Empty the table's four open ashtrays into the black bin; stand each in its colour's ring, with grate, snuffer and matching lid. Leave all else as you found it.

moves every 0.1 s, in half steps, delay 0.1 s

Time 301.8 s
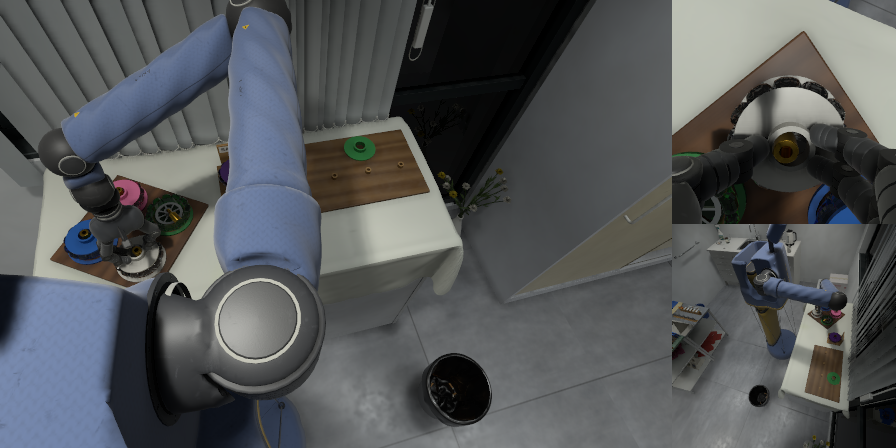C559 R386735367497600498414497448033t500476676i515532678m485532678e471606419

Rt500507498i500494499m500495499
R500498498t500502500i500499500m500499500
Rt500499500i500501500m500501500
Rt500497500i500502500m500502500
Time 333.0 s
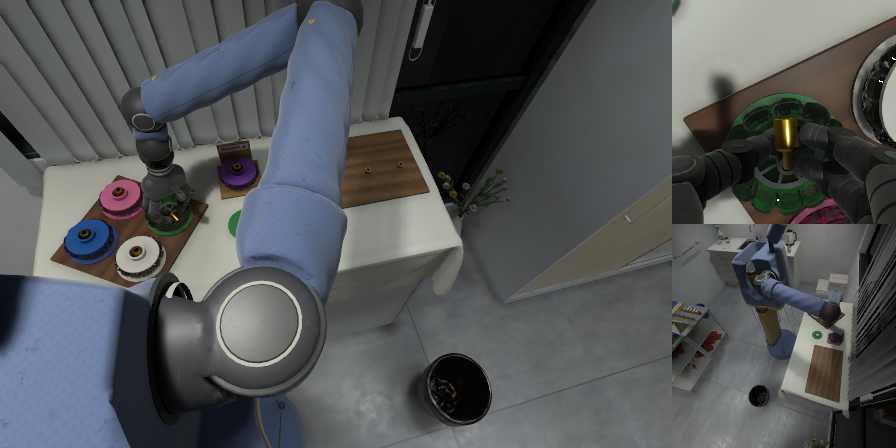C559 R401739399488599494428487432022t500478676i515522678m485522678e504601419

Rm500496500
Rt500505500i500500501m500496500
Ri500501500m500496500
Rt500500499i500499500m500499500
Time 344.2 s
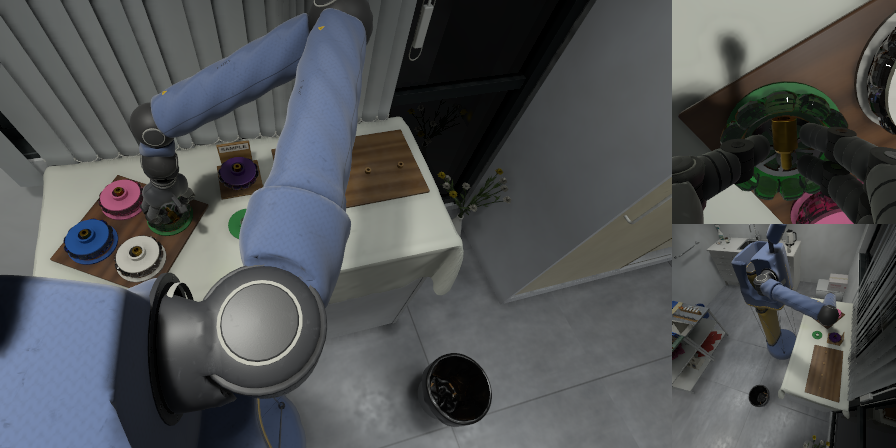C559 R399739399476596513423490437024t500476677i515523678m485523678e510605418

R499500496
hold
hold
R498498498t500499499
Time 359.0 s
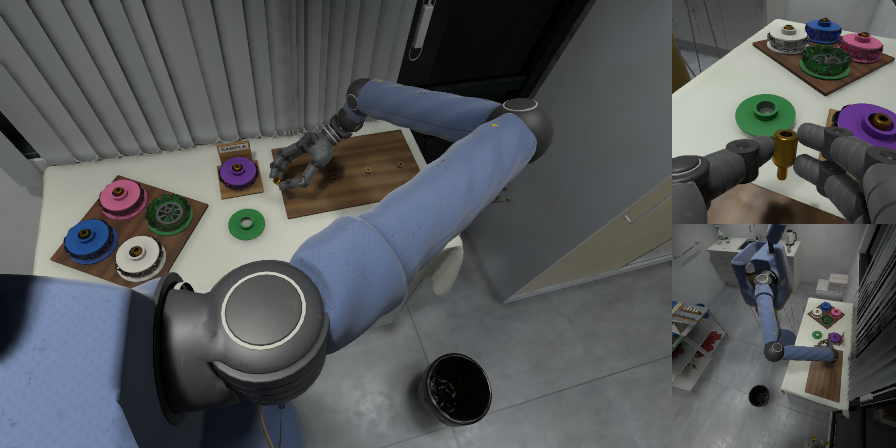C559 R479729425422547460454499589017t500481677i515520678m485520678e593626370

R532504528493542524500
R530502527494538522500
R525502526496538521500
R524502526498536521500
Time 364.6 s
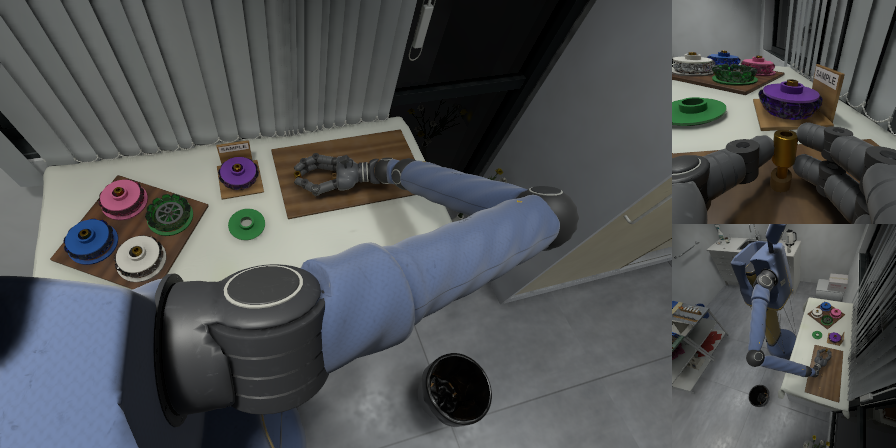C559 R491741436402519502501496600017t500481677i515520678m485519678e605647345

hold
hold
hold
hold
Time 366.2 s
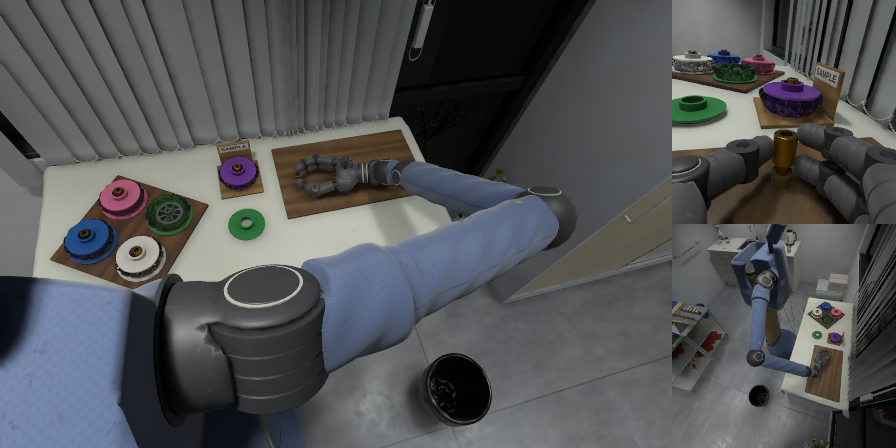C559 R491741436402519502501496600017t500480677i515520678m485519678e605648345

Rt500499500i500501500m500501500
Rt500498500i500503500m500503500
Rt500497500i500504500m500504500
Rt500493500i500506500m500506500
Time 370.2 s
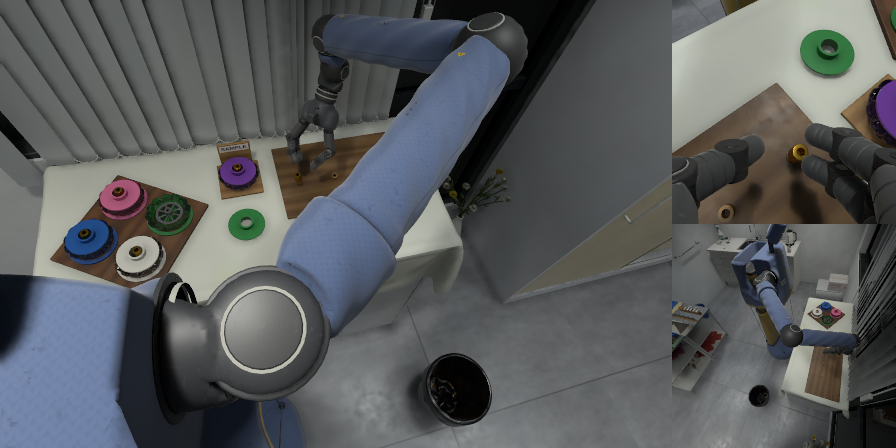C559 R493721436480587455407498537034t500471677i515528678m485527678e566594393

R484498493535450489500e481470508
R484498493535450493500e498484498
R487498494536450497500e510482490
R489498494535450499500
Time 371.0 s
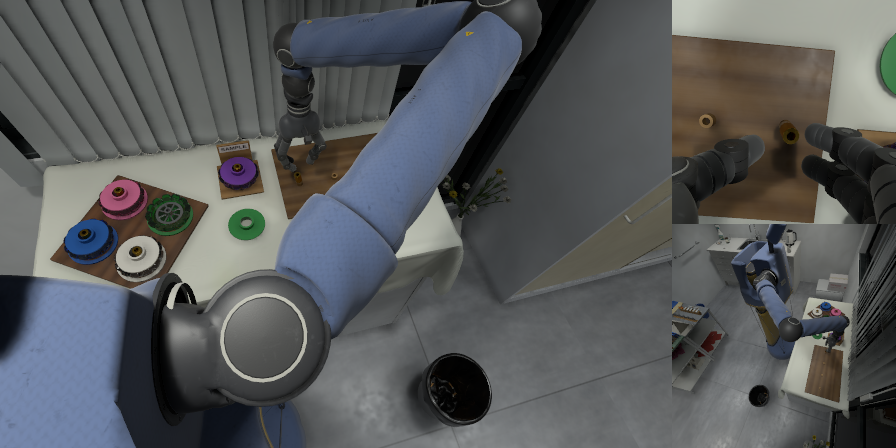C559 R489722436501600495407499462034t500471677i515528678m485527678e569586390

R493498495511468504500e524524487
R495498497507482503500
R496498499502492502500
hold
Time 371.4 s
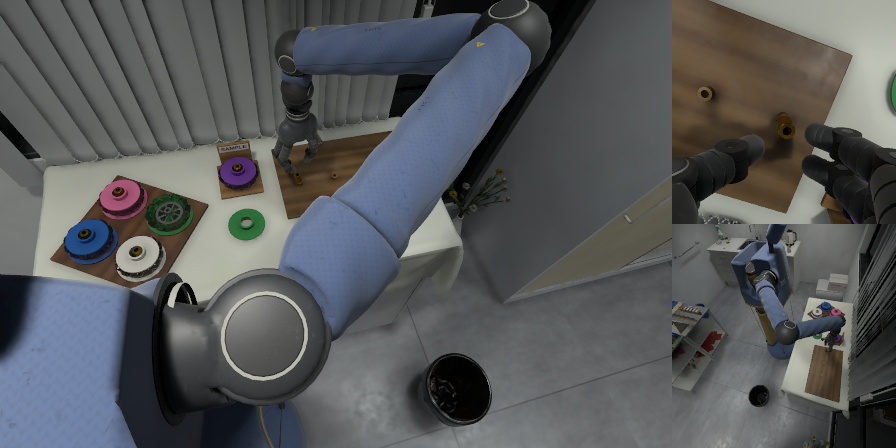C559 R488722436500600500415500448034t500471677i515528678m485527678e572589388

hold
R499496496
hold
hold
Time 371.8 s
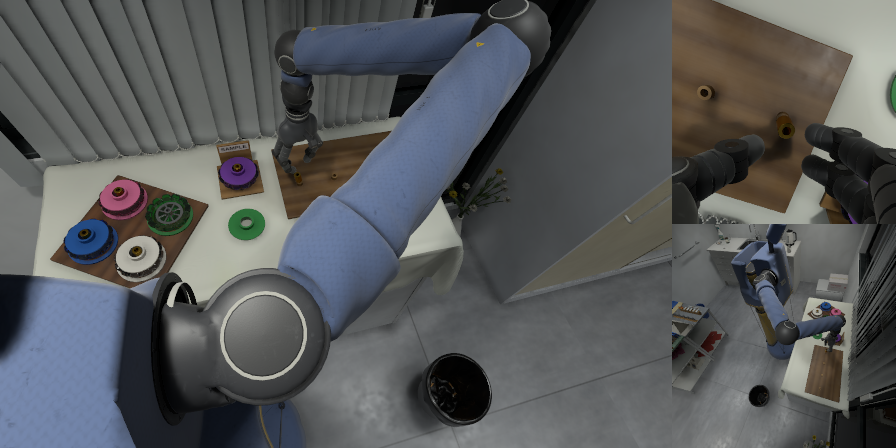C559 R488722436500600500415500448034t500471677i515528678m485527678e572589388

R499496496
hold
hold
hold
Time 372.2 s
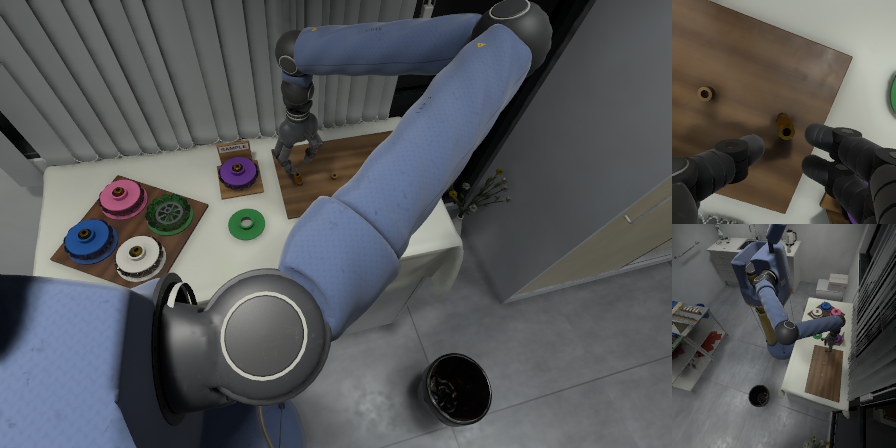C559 R488722436500600500415500448034t500471677i515528678m485527678e572589388

R498512500t500504500i500495500m500496500
R498530502t500506498i500495499m500496499
R499556504t500504500i500496500m500497500
R497570505t500506498i500495498m500496499e494552513
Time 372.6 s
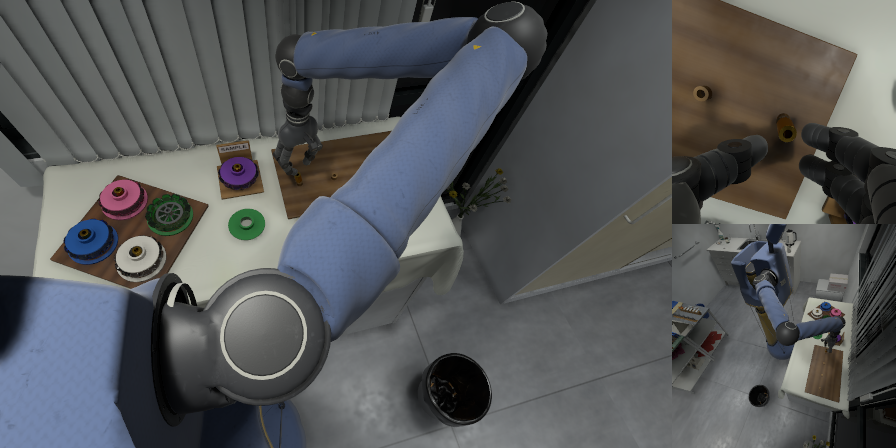C559 R488729437500600500415500448025t500476676i515523678m485524678e571592390

R497562505t500511497i500492498m500492498e502564508
R498540500t500499500i500501500m500499500e503550504
R500518498i500503501
Rt500493502
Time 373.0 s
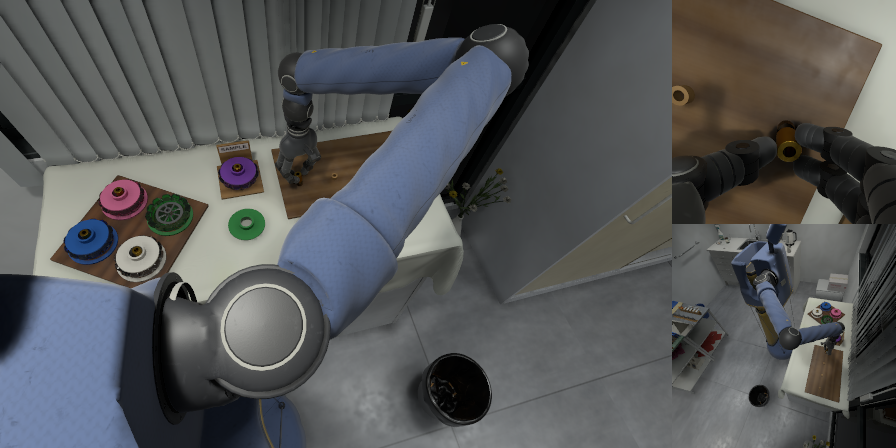C559 R489739438500600500414500448020t500479675i515521677m485521677e571601391

Rm500502501
hold
hold
hold
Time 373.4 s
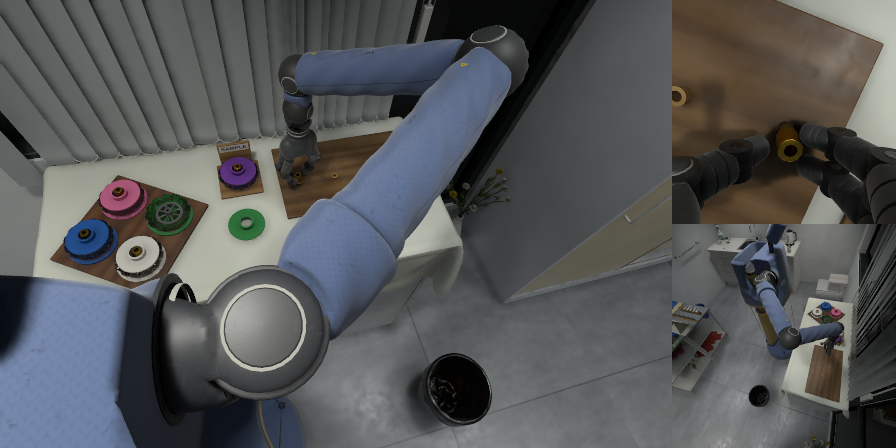C559 R488739438500600500415500448025t500476676i515523678m485523678e571601391

hold
R498498498
hold
hold
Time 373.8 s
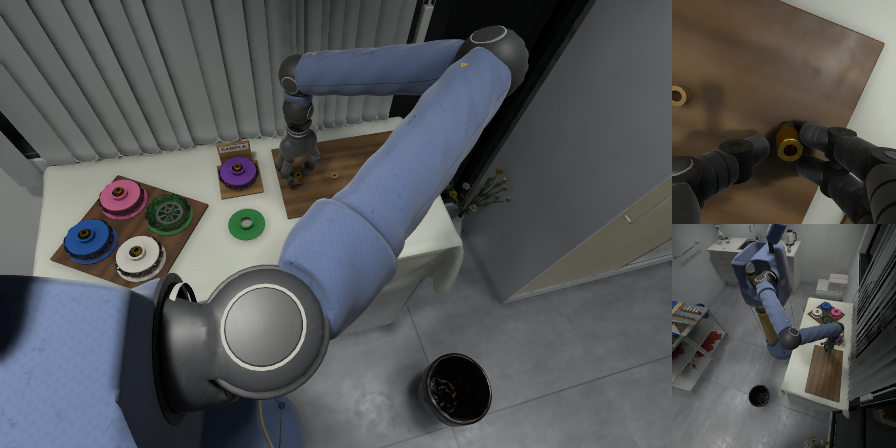C559 R488739438500600500415500448025t500476676i515523678m485523678e571601391

hold
hold
R501498496t500504500i500496500m500495500
R503500493
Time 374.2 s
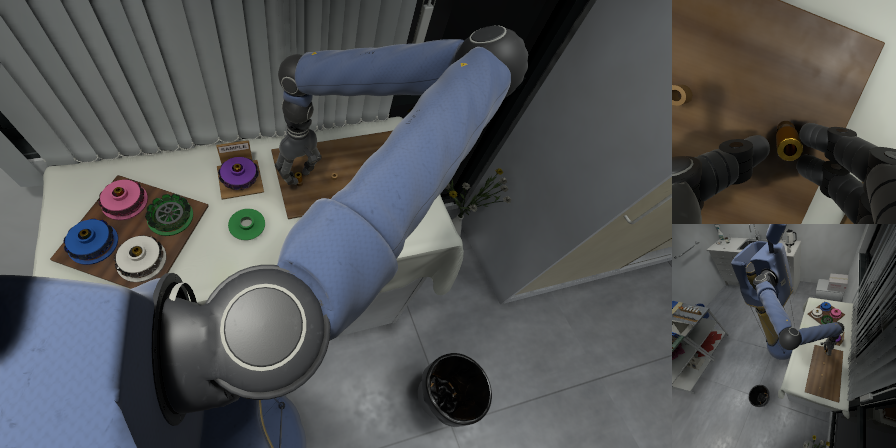C559 R488739438500600500415500448024t500476676i515523678m485522678e571601391

R501502496t500504500i500495500m500495500
R500502498t500504500i500495500m500495500
Rt500504500i500496500m500495500
Rt500504500i500501500m500495500
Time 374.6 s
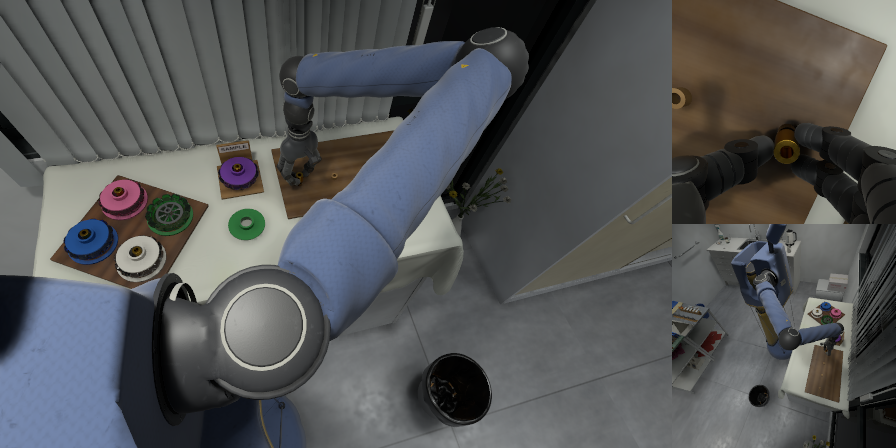C559 R489740437500600500415500448014t500481676i515518678m485516678e571602391

Rt500499500i500501500m500495500
Rm500495500
Rt500502499i500497499m500499499
R497488496t500506499i500495499m500498499
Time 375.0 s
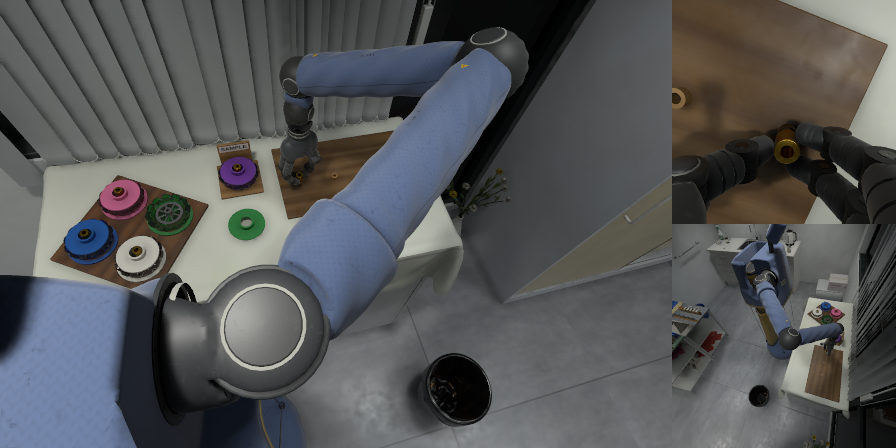C559 R489740437500600500415500448013t500480676i515519678m485511678e571602391

R497472496t500506498m500498498
R495446497t500506498i500495498
R493422495i500494498m500497498
R473420489m500497499e494462499
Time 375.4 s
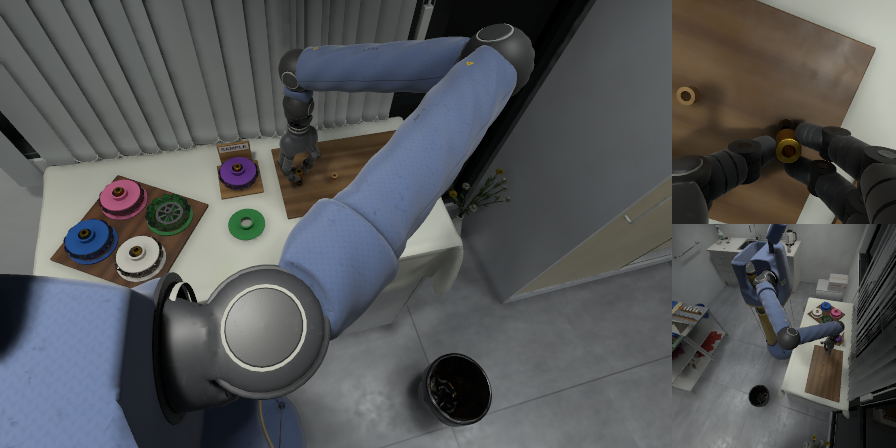C559 R488730437500600500415500448010t500483676i515519678m485511677e573598389

R447440478t500506498i500493498e473468516
R414464466m500497499e448484535
R386484458t500507498i500492497e428498549
R368494451e415500556
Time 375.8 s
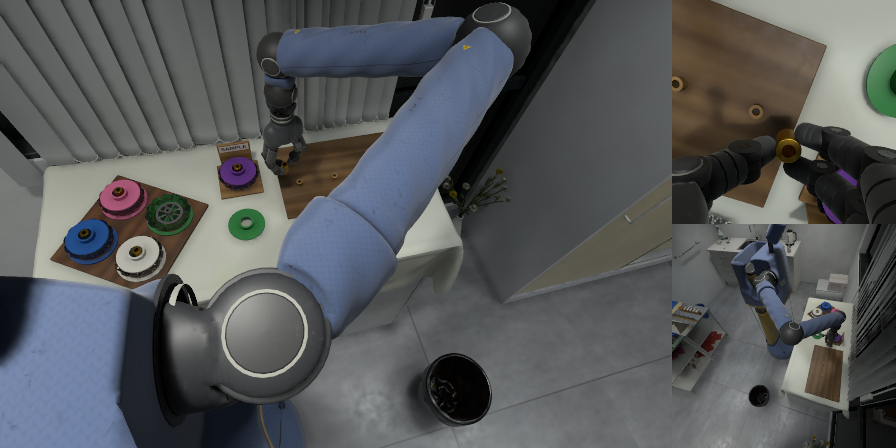C559 R472722431500600500415500448009t500483676i515519678m485510677e563593396

R363496446e403504558
R365496445e399506555
R365494445e394506552
R365496445e387508547
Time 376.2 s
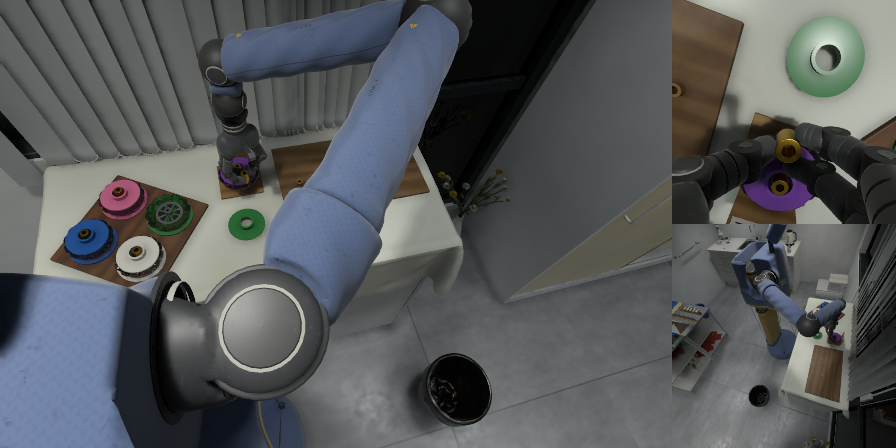C559 R444722421501600500414501448009t500483676i515519678m485510677e540593408

R365494445e380508542
R363496446e375508537
R363494448e376506531
R376496451
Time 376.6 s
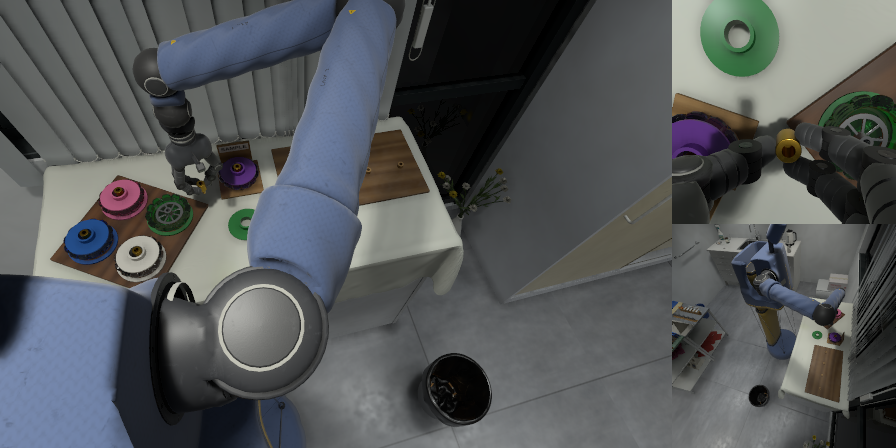C559 R415722410501600500414501448009t500483676i515519678m485510677e512593416

R394494458
R422496467
R449496478
R475496489
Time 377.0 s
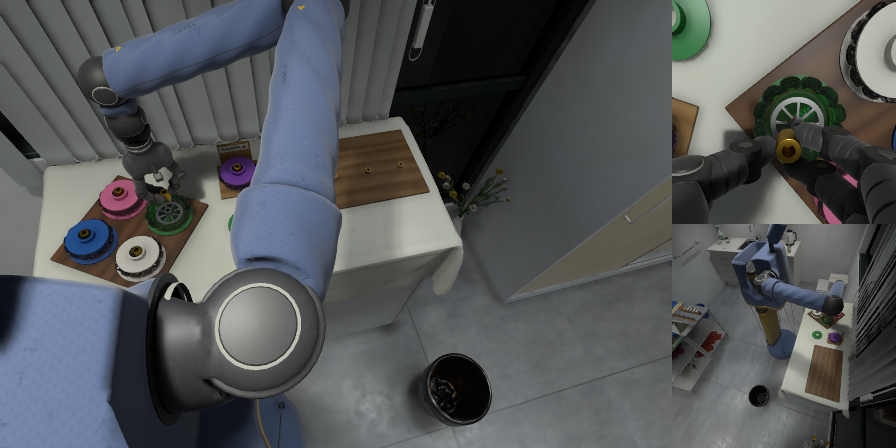C559 R398721404501600500414500448009t500483676i515519678m485510677e495595419

R491498494
hold
hold
hold
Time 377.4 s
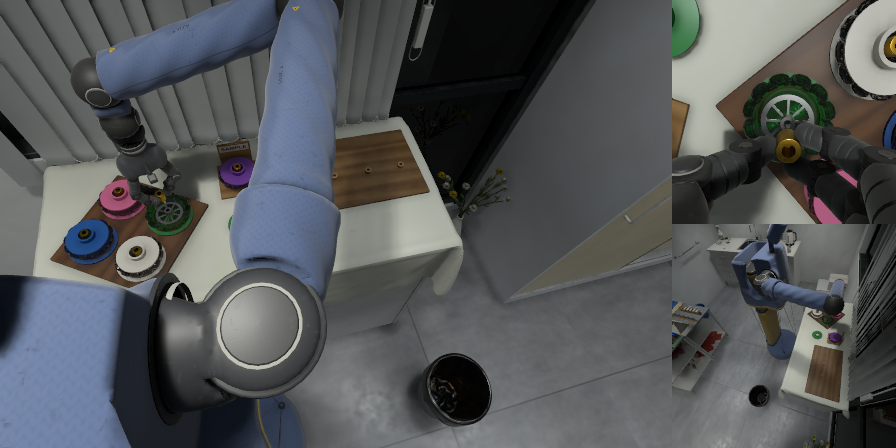C559 R397721403500600500415500448009t500483676i515519678m485510677e494595419

R498506498
R496518501498500500500t500507497i500491497m500498500e507514503
R496534501495500503500e509526502
R496542501495500503500
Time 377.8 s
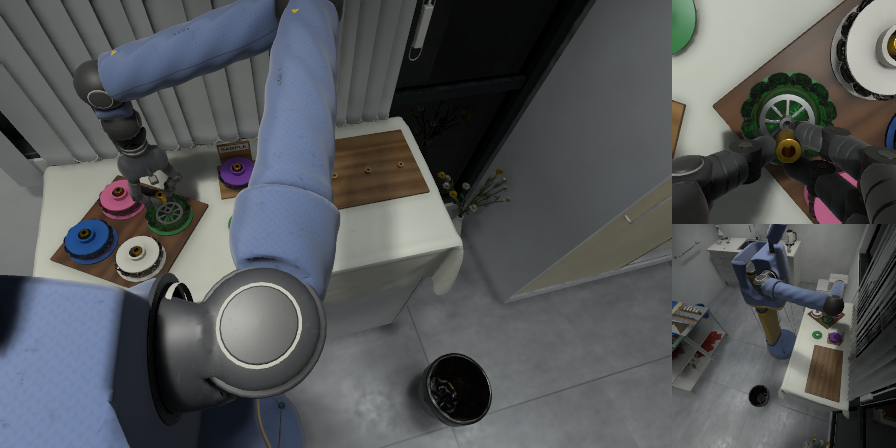C559 R396725404499600498415498448009t500483676i515519678m485511677e495598419

R496540501
R496532499
R497524496
R499520496
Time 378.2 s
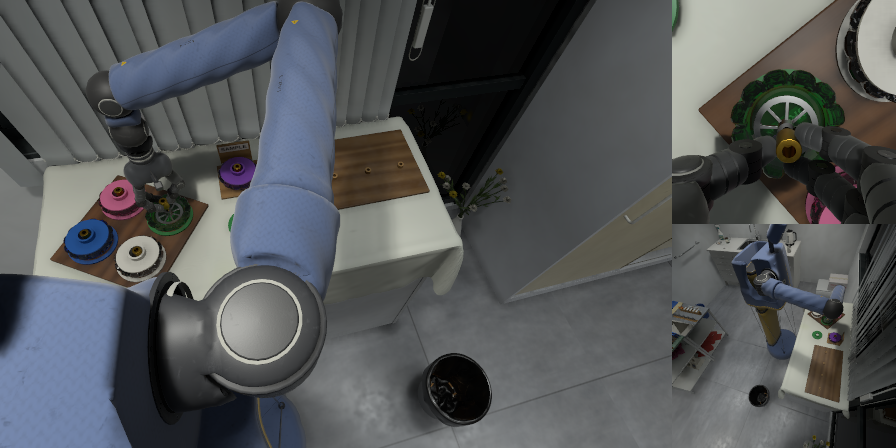C559 R396733404499600497415497448009t500483676i515519678m485510678e494604420

R500514498
R500510498
R498504498
hold
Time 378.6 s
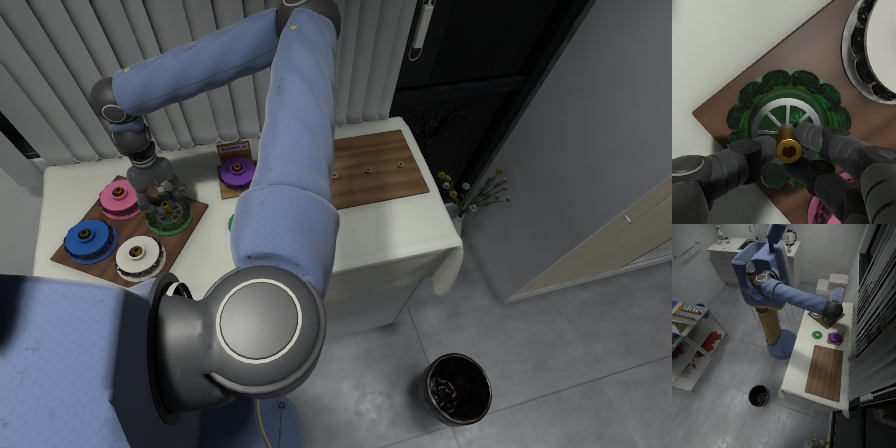C559 R396736404498600497415497448009t500483676i515519678m485510678e494606420

hold
hold
Rt500504499i500494498m500499500
R500494498t500501500i500499500m500499500
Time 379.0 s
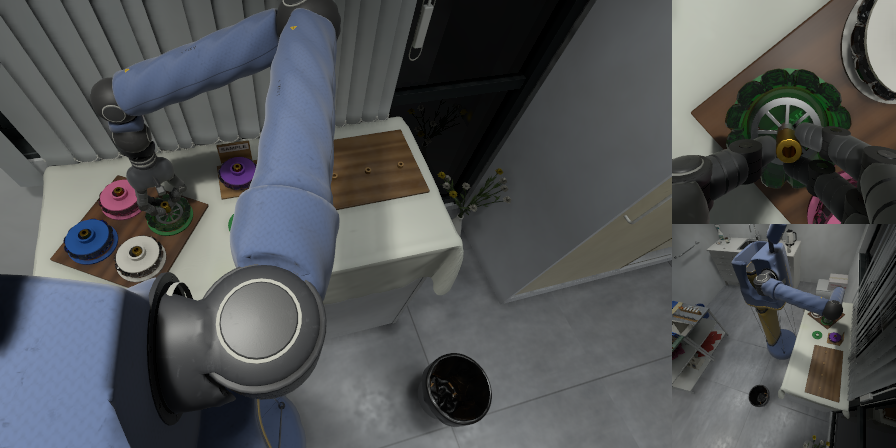C559 R396736404498600497415497448009t500483676i515519678m485511678e494606420

Rt500499500i500501500m500501500
Rt500498500i500502500m500503500
Rt500497500i500503500m500504500
Rt500495500i500505500m500508500
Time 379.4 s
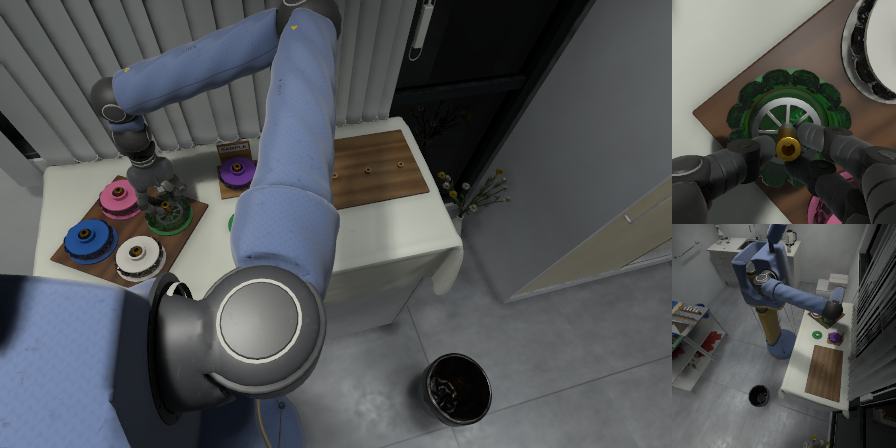C559 R396735404498600497415497448014t500481677i515521679m485513678e494606420

Rt500495499i500505499m500510500
R497492496t500493499i500506499m500511500
R497480496t500487500i500512499m500516500
R500460498i500510500m500513500
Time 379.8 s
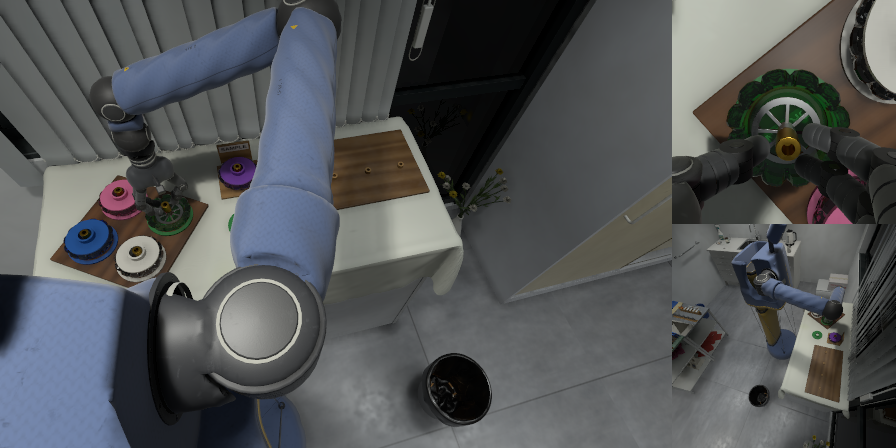C559 R396734404498600497415497448031t500473676i515528678m485525678e494605420

R502436498i500506500m500510500e511458496
R511428496t500496500i500502500e521448494
R527440493
R556464493
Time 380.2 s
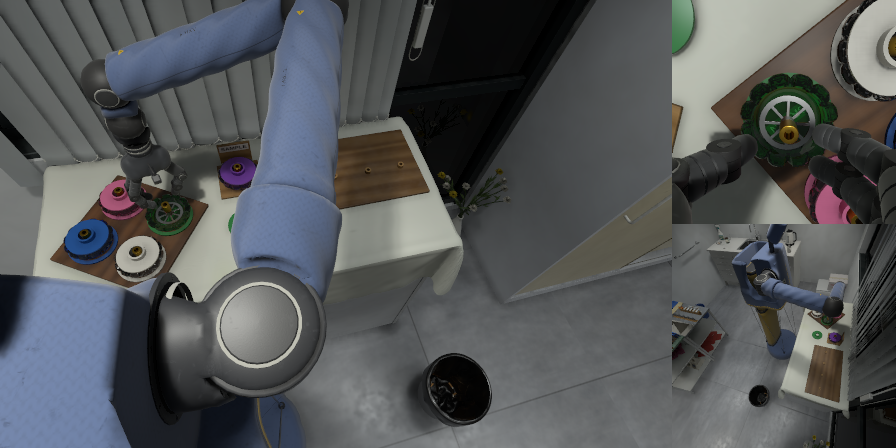C559 R399721403498600497415497448048t500464676i515534678m485534678e499595418

R586490493
R610510490500500500500e609508482
R622520488e622510476
R626520485e626512469
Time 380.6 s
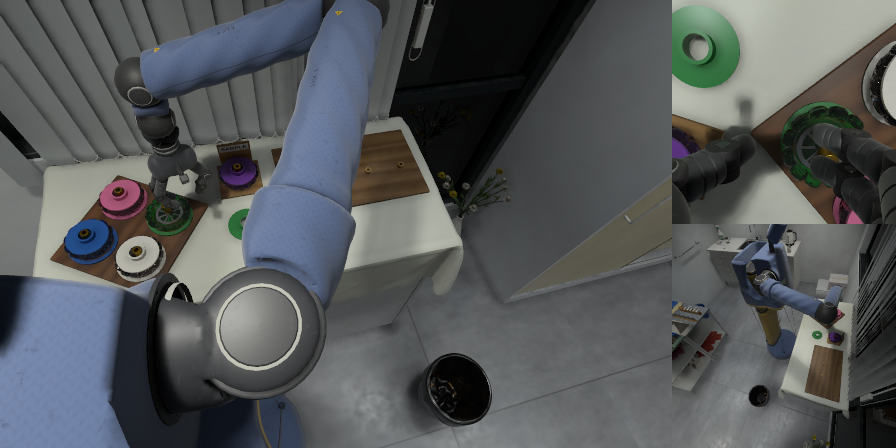C559 R421722402498600498415497448048t500464676i515535678m485535678e521595415

R626518485500500500500e629514460
R615516485e622514457
R599516486502500500500e608512458
R574510491
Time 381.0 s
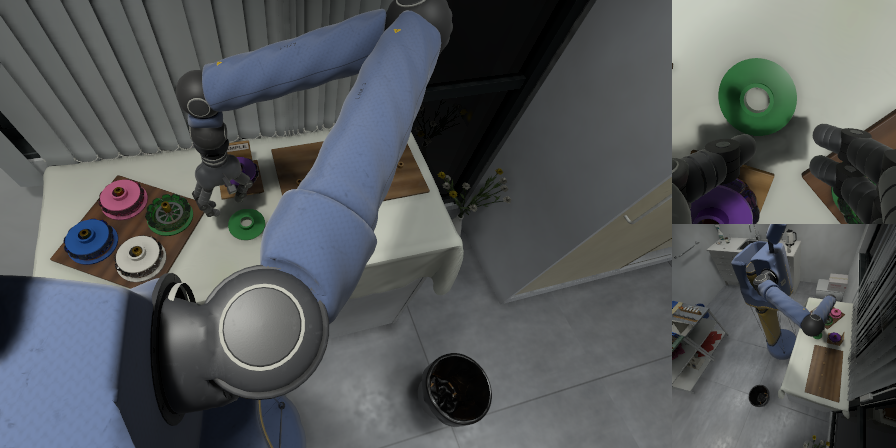C559 R445726399497600498415496448048t500464676i515535678m485535678e546598406

R546506493
R522502498
R508500498
hold
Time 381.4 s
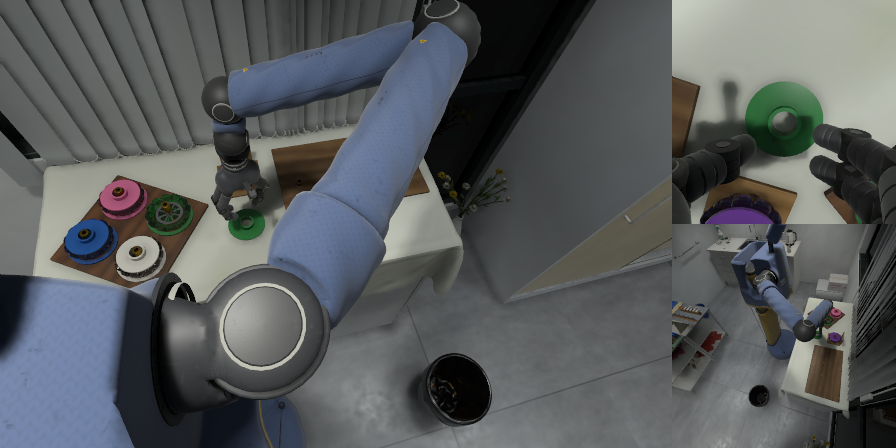C559 R452727399497600498415497448048t500464676i515535678m485535678e552599403

hold
R497496496
hold
hold
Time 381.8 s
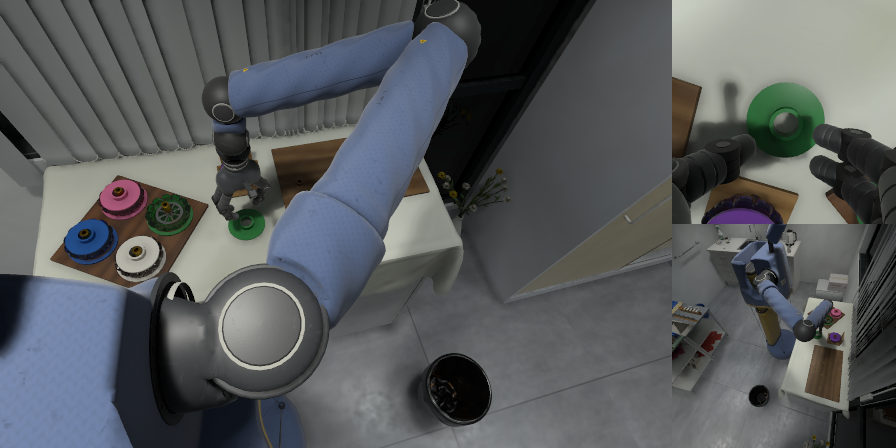C559 R452727398497600498415497448048t500464676i515535678m485535678e552598403

hold
R497496496
hold
hold
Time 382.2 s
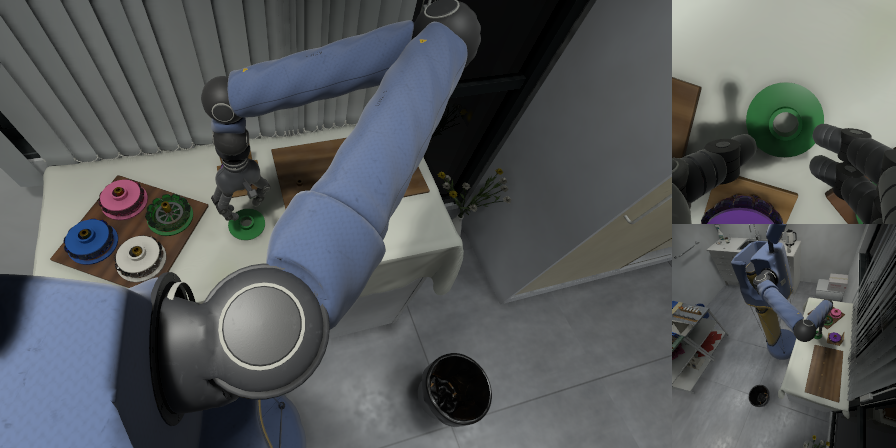C559 R452727398497600498415497448048t500464676i515535678m485535678e552598403

hold
R498512498
R498532498
R498558498
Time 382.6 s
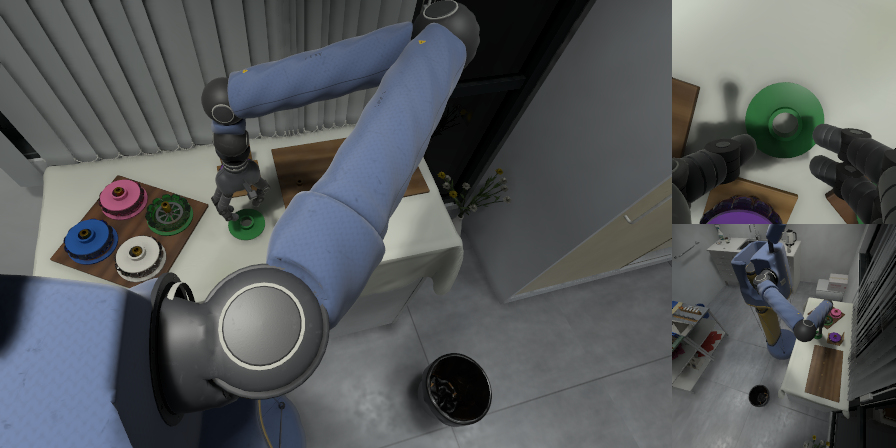C559 R452730398497600498415497448048t500464676i515535678m485535678e551601404

R500574498e499552504
R500566498e496542503
R499544496
R497522496
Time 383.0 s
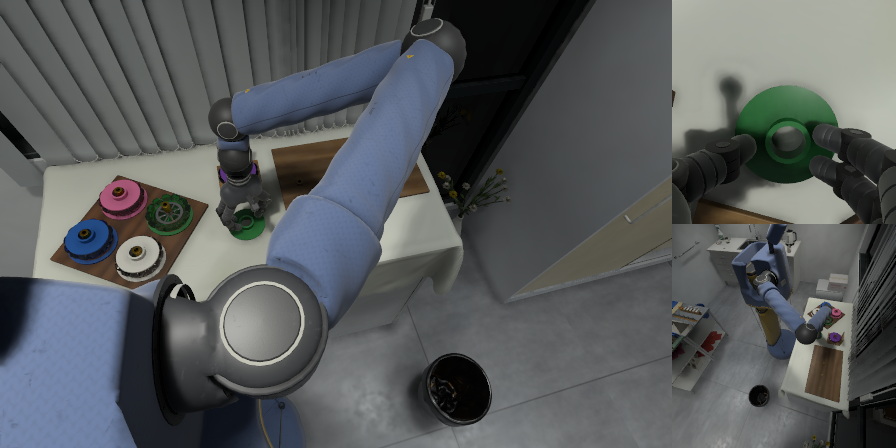C559 R452744398498600498415497448048t500464676i515535678m485535678e549610405

R497508496
R498506498
R500502498
hold
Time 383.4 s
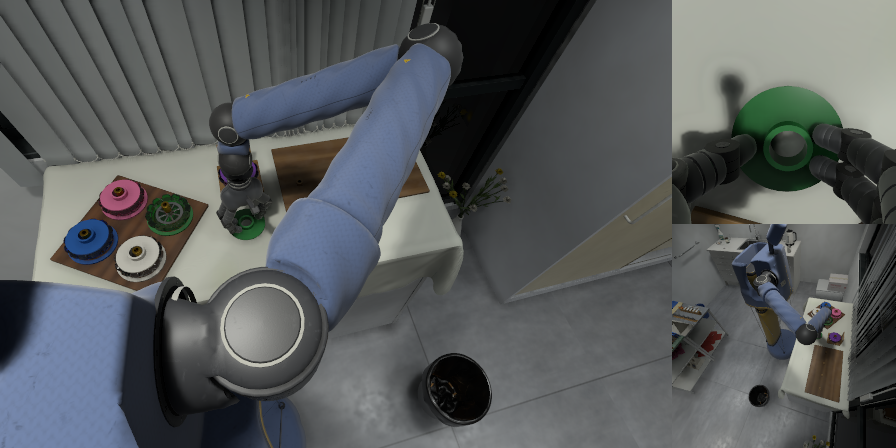C559 R452745398498600499415497448048t500464676i515535678m485535678e549610405

hold
Rt500499501
Rt500504501i500495500m500496500
hold
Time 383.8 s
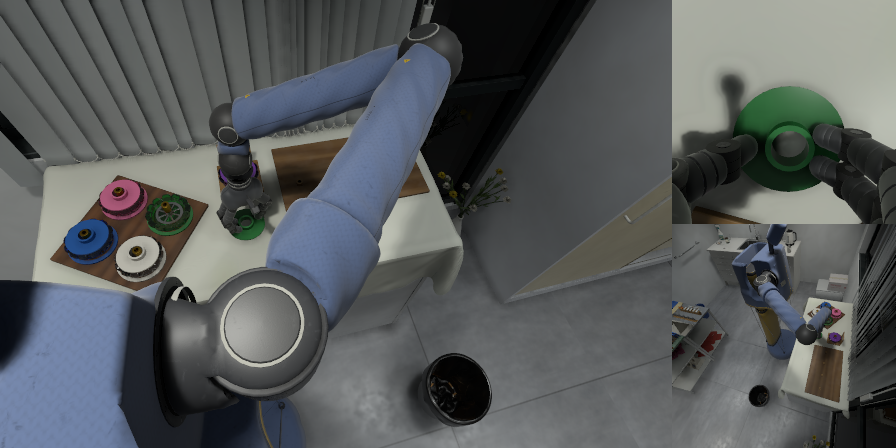C559 R452745398498600499415497448046t500466676i515534678m485534678e549610405

Rt500504500m500496500
Rt500505500i500501500m500501500
Rt500505500m500501500
Rt500505500
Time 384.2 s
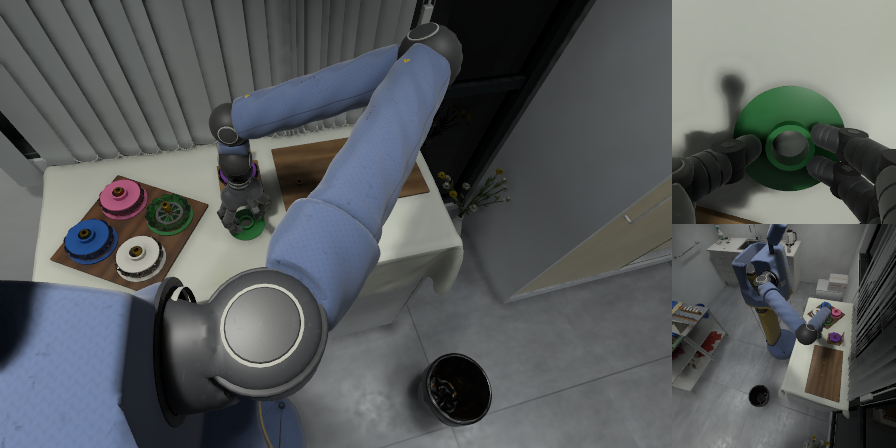C559 R452745398498600499415498448041t500470676i515534678m485533678e549610405

Rt500504500
R497502496t500505500
hold
Rt500504500
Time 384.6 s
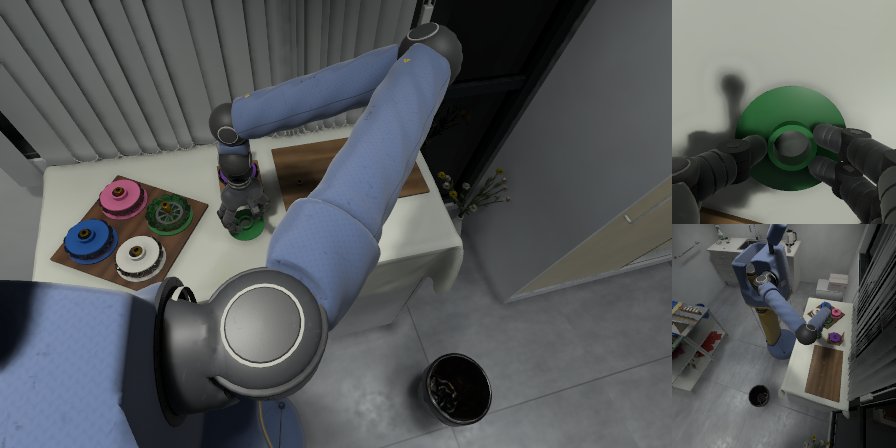C559 R452745398498600499415498448037t500475676i515535678m485534678e549610405

Rt500499500
Rt500502499i500496499m500496499
Rt500506498i500493498m500493498
Rt500509497i500491498m500492498
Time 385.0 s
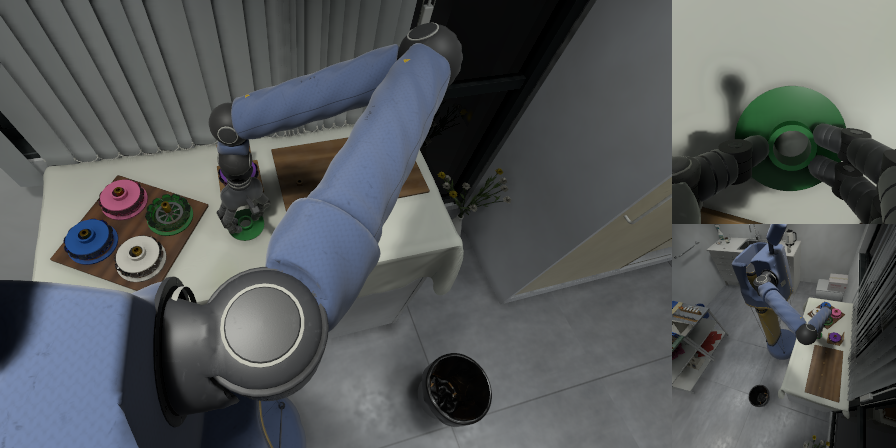C559 R452745398498600499415498448035t500476676i515534678m485533678e549610405

Rt500508498
Ri500493499
hold
hold
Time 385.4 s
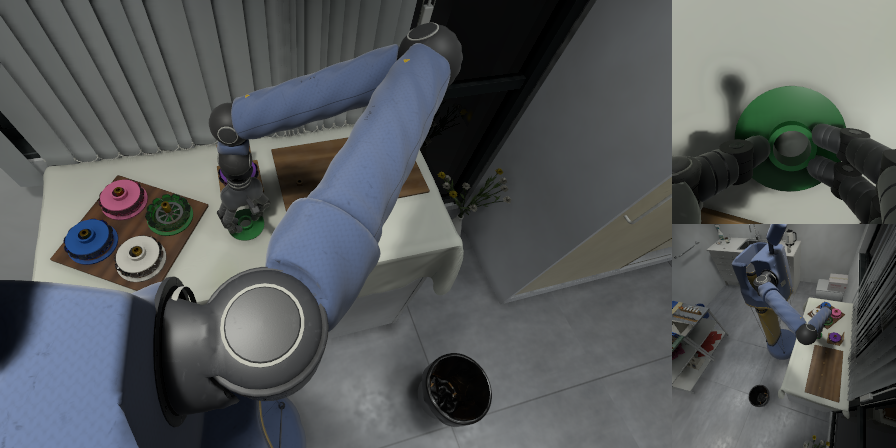C559 R452745398498600499415498448034t500476675i515533678m485532677e549610405

hold
hold
R497490496
R497474496
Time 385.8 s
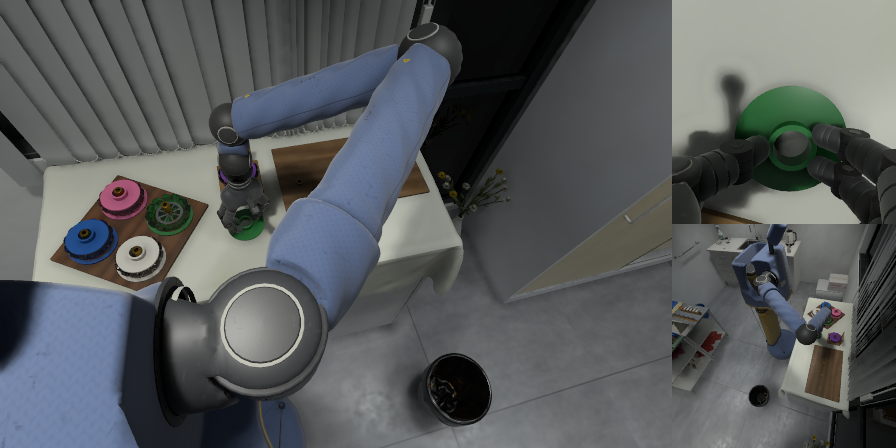C559 R452745398498600499415498448034t500476676i515533678m485532677e549610405

R497450496
R495426497
R477416498e500448498
R453422501e469448510
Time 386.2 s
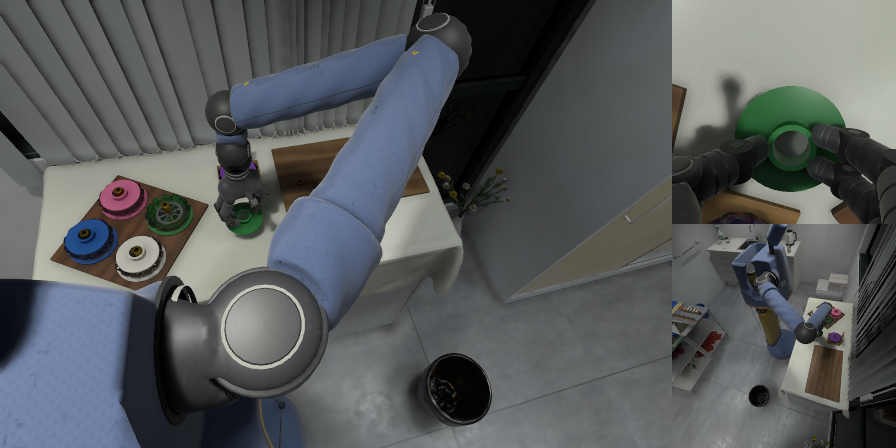C559 R451732398497600499415497448034t500476676i515533678m485532677e550602404

R421442503e436462527
R394466503e410482538
R377476506e390488542
R373480505e383492538
